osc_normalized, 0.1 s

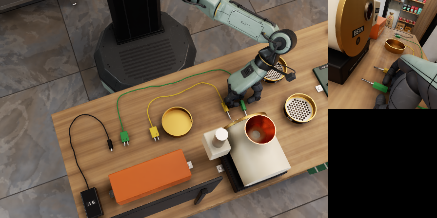R 661 210 -2, 34 -1 -94, -4 -100 0, 15, tips 22 32 128, 23 80 130, 8 52 89, -14 48 80. Base. Camera 1010 -159 1187, -33 8 -94, 30 95 -2

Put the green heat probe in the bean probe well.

[0.000, 0.000, 0.000, 0.000, 0.000, 0.000, 0.82, 0.000, 0.025, 0.000, 0.000, -0.019, 0.000, 0.000, 0.000, 0.000, 0.000, 0.000, 0.000, 0.000, 0.000, 0.000]
